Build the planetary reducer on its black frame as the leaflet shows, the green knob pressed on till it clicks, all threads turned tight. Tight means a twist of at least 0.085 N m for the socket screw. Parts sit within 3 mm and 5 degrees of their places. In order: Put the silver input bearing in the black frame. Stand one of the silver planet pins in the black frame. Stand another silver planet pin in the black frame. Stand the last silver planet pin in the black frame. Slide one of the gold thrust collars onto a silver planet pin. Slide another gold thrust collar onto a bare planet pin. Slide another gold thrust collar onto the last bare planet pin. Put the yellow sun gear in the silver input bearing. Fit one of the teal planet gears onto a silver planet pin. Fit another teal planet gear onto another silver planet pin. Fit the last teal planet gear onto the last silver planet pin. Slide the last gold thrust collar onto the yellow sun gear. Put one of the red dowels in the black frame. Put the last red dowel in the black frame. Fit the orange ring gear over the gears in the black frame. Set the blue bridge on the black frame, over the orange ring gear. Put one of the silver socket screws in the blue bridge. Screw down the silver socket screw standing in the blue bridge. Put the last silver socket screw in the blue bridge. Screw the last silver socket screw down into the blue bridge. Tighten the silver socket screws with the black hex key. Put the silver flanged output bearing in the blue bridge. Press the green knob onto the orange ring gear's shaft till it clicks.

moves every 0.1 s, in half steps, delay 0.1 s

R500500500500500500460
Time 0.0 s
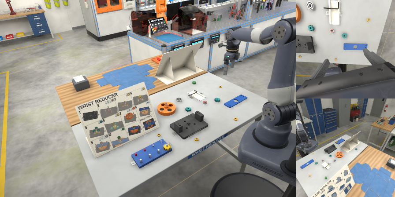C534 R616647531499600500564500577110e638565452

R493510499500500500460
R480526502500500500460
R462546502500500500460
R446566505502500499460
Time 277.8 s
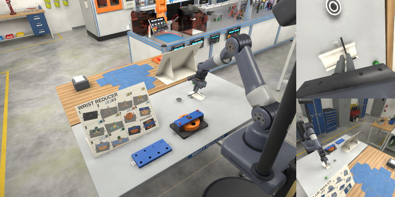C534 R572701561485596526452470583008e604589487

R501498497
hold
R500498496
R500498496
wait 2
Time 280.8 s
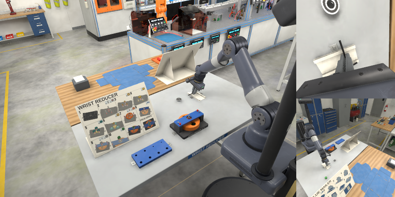C534 R570704563486596525451471582004e603592489

R502476499
R502490499500500500500
hold
hold
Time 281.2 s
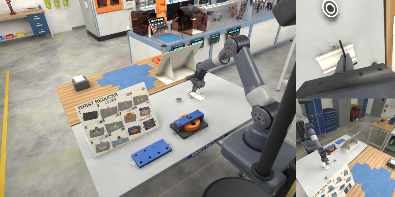C534 R570701563485596526452470583005e603590488

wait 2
R505480493497502499506
R512464484494504497500
R526468468485510493500
R538484449475518488500
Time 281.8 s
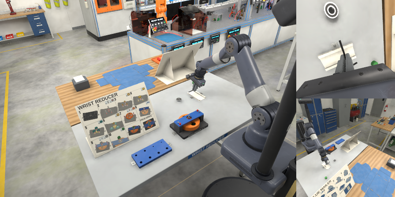C534 R571696561488597522454474585005e605587485

R543490440472520486500
R542490438470520487500
R535488440469522490500
R525488438469522490500
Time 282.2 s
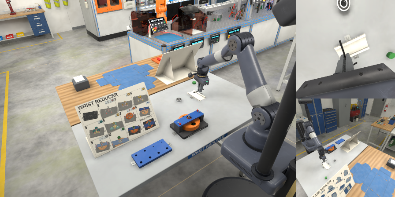C534 R580694548499600503466497594005e606585483

R516488437467520490500
R505488438468520492500
R494488439469520494500
R484488438468520495500
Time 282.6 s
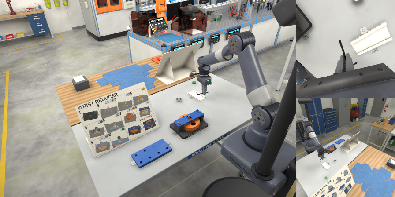C534 R582691533504597476483524596005e606585483

R474488437467520498500
R465486437467522498500
R462484439468522499500
R463486441469520501500
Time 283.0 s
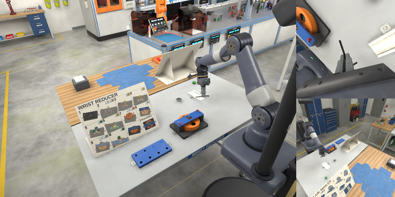C534 R576689521502590456497544590005e603587484

R462486439469520501500
R462484439467520502500
R460482440468522504500
R461484441469522506500
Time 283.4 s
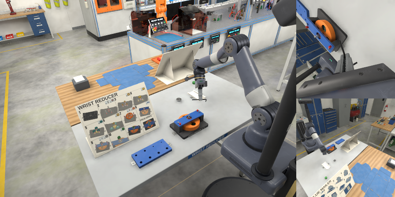C534 R568686508493576436509565576005e601589485

R461484441468520508500
R460484444471520509500
R461482446471520509500
R464482451474518510500
